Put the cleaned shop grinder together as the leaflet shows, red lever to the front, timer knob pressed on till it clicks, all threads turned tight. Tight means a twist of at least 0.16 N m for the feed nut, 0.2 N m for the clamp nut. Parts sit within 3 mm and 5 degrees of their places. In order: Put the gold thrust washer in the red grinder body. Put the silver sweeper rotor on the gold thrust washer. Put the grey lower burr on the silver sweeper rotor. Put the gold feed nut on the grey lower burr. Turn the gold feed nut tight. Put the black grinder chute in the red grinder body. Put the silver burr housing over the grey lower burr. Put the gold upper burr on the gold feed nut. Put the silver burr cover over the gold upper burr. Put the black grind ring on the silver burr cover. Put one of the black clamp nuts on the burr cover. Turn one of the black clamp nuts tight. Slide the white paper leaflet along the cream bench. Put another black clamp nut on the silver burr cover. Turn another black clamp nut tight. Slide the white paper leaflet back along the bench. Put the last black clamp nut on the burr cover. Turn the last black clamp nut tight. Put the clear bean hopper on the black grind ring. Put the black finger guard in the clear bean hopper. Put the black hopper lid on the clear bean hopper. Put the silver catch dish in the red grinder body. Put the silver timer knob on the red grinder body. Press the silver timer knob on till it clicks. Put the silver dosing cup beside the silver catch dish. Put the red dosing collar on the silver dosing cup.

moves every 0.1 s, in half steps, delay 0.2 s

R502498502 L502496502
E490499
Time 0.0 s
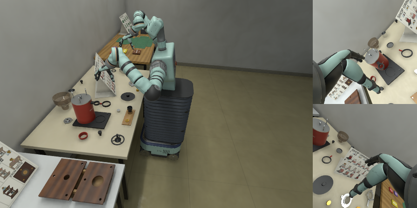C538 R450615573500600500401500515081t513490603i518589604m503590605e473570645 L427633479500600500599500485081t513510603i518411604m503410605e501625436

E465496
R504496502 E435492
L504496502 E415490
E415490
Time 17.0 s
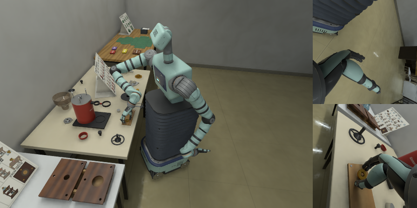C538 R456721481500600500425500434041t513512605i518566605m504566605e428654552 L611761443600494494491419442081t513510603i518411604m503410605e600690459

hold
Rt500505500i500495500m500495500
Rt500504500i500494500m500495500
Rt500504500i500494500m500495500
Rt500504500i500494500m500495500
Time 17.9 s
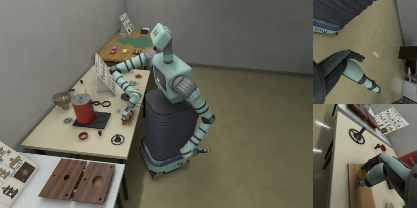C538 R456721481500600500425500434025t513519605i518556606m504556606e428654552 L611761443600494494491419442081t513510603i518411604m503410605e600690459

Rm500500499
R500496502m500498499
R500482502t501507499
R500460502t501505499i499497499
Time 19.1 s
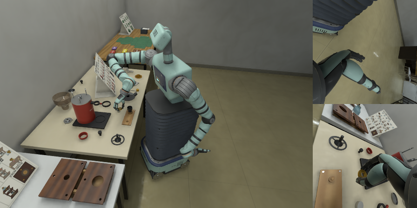C538 R440692486500600500422501437023t513521604i518555606m503556606e422631564 L611761443600494494491419442081t513510603i518411604m503410605e600690459

R425432500500506502500t500505499i500496499m500498499
R423436500500508500500
R419440499500510500500
R417444501500512502500
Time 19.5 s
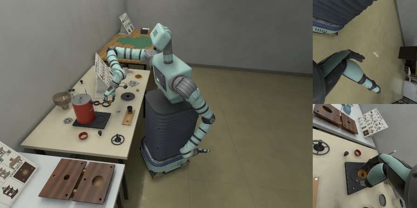C538 R423678486500600500419501441023t513520604i518555605m503556605e423621571 L611761443600494494491419442081t513510603i518411604m503410605e600690459

R415448503500512502500
R411452504500514502500
R410458506500516502500t501506499
R410460506500518502500t501507499
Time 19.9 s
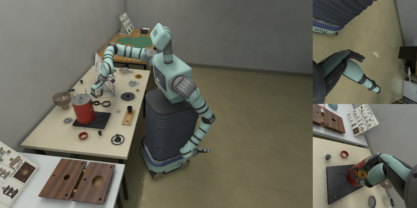C538 R404667486500600501414501449023t513520604i518555605m503556605e424617573 L611761443600494494491419442081t513510603i518411604m503410605e600690459

R409466504500522502500i499495499m500497499
R409474500500526502500
R430494499500520502500
R464522499500512502500
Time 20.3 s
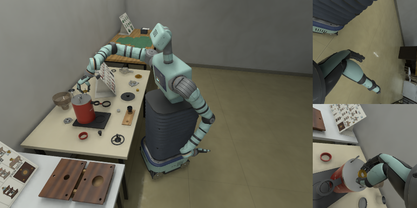C538 R383660486501600500407501464023t513520604i518555606m503556605e423615567 L611761443600494494491419442081t513510603i518411604m503410605e600690459

R488528500
R500514502
hold
R502498500500500502500
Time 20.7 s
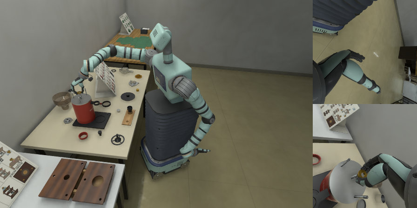C538 R378664486500600500405501469023t513520604i517555606m503556605e423618565 L611761443600494494491419442081t513510603i518411604m503410605e600690459

hold
hold
R502504498502500500500
R505512495
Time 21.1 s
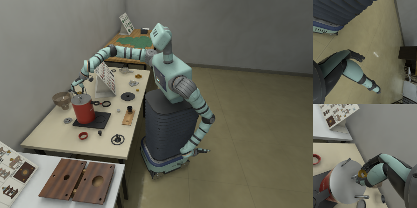C538 R378664486500600500405500469023t513520604i517555606m503556605e423618565 L611761443600494494491419442081t513510603i518411604m503410605e600690459

R505516495502500500500
R502518498e499504490
R502518502
R502520502
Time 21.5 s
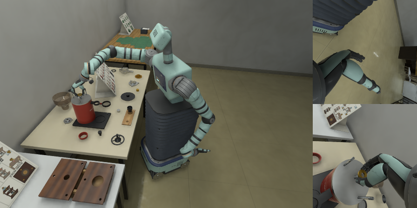C538 R378668485500600502405500469023t513520604i517555606m503556605e423619563 L611761443600494494491419442081t513510603i518411604m503410605e600690459

R502524502
R502524502t499507499
R502514502t500504499i500497499
Rm500499500
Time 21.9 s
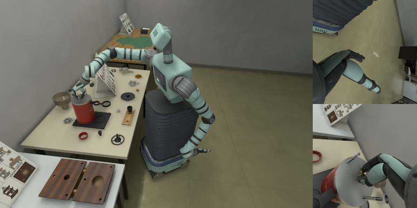C538 R378674485500600502405500469014t514526603i517551605m503553604e423622563 L611761443600494494491419442081t513510603i518411604m503410605e600690459

hold
Ri500498500
R502500500m500499500
R502490500t500502500
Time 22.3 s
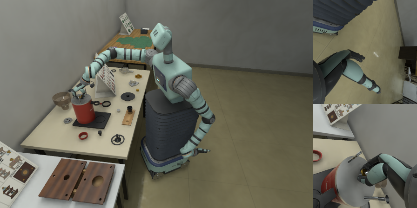C538 R378674485499600502405500469012t514527603i517550604m503553604e423622563 L611761443600494494491419442081t513510603i518411604m503410605e600690459

R502476502t500503500
R502464502t500502500
R502462502t499501500
R502466502
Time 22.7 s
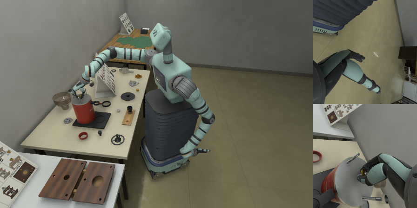C538 R378670485500600502405500468011t514527604i517549604m503552604e423620563 L611761443600494494491419442081t513510603i518411604m503410605e600690459

R502472502
R502482500
hold
Rm500499500
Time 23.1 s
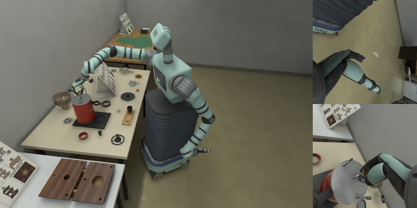C538 R378665485500600502405500469010t513528603i517549604m503552604e423618563 L611761443600494494491419442081t513510603i518411604m503410605e600690459

hold
hold
R502496502495500505500t500501500
R503498504488500511500
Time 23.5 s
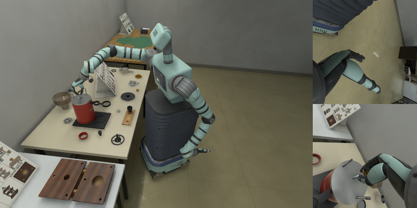C538 R378664485500600502405500469010t513528604i517549604m503551604e423618563 L611761443600494494491419442081t513510603i518411604m503410605e600690459

R505498505484500516500
R507496507483500518500
R507498505483500518500
R505498505481500518500i500499500
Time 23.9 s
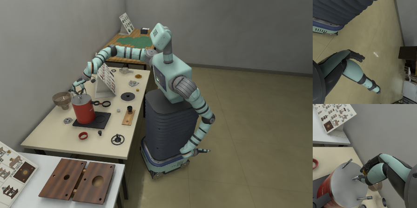C538 R378664485489599492406487469009t513528604i517548604m503551604e423619569 L611761443600494494491419442081t513510603i518411604m503410605e600690459

R505498505484500516500
R506498503488500513500
Rt500501500m500499500
hold
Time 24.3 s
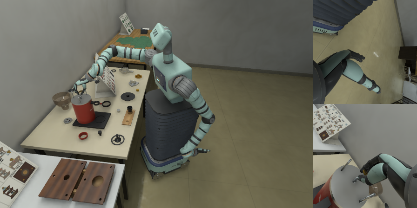C538 R379664485477595480408472472009t513528604i517548604m503551604e423622574 L611761443600494494491419442081t513510603i518411604m503410605e600690459

hold
R504472501t500501500i500499500
R512450504e504468503
R543472508503498496500m500499500
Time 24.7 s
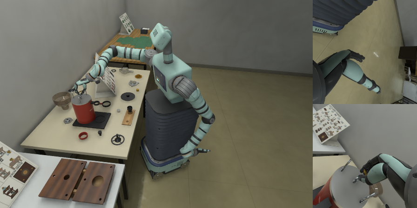C538 R379662485477595480408471472007t513529604i517547604m503551604e423622575 L611761443600494494491419442081t513510603i518411604m503410605e600690459

R577508512505496493500t500501500
R583534525507496491500
R576550538509498491500t500501500i500499500m500499500
R569560545509498491500t500502500i500498500m500499500
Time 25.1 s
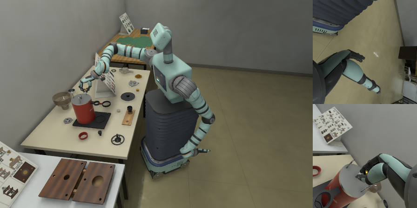C538 R393663489481596482408476469006t513530604i517547604m503550604e424618578 L611761443600494494491419442081t513510603i518411604m503410605e600690459

R562566549508496489500t500502501i501498501m500497501
R556572550508496489500i501498501m500496501e506520529
R550576549509498491500t500503501i500497501m500496501
R544580548509498491500t500504500i500496500m500495500
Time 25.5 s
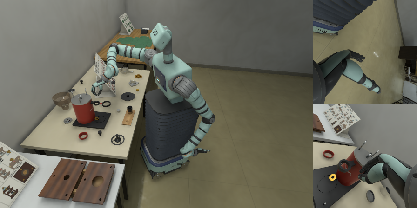C538 R406678499487598487407484466002t513532604i518545605m503547605e425623585 L611761443600494494491419442081t513510603i518411604m503410605e600690459

R533570539507496491500t500505500m500496500
R515534520t500505499i500495499m500497499
Rt500508497i499494497m501497498
R502498500t500504499i499497499m500498499
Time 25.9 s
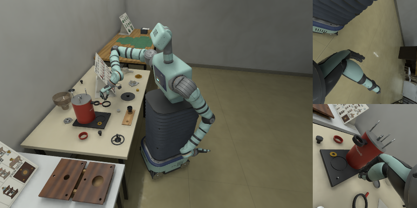C538 R413692507493599492408490463000t513535605i518543606m503543606e426629590 L611761443600494494491419442081t513510603i518411604m503410605e600690459

Rt501505499i499496499
Rt501504499m500499500
Ri500496499
Rt500498500i500505501m501498499
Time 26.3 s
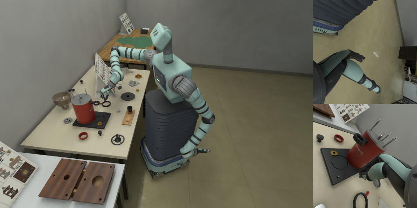C538 R413692507493599492408490463000t512535605i517542605m503541605e426629590 L611761443600494494491419442081t513510603i518411604m503410605e600690459

Rt500484502i500520503m501491485
Rt499470502i497535502m502490469
Rt499464500i498540498m501497462
Rt501472498i496527496m501503475
Rt501479496i497515496m500504489
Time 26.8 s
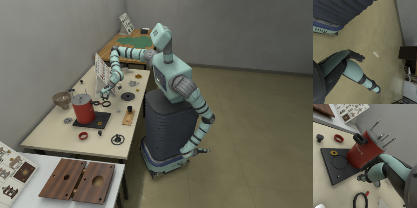C538 R413692507493599492408491463021t512516607i517567609m505531583e426629590 L611761443600494494491419442081t513510603i518411604m503410605e600690459

Rm500501497
Rm500501497
hold
R506494499t500504501i499497501
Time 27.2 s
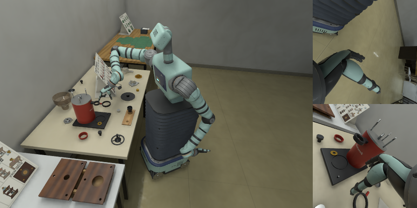C538 R413692507493599492408491463058t512491604i513588604m505535564e426629590 L611761443600494494491419442081t513510603i518411604m503410605e600690459

R519476492500504500500t500508500i499492500
R535460480502508498500t500511496i500488495
R553460463504510497500t500513489i500488490
R564470444504512497500t500512487i500489487
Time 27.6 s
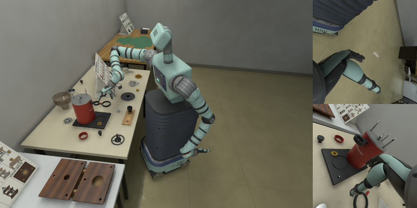C538 R416688506493599492407491465051t512496604i512582605m505536562e425627586 L611761443600494494491419442081t513510603i518411604m503410605e600690459

R558492427503514496500t500510490i500491491
R545516419503514496500t500504499i500497500
R525534417504512497500t501511498i502490498m500500498
R501544419503510496500t500502499i500499499m500501500
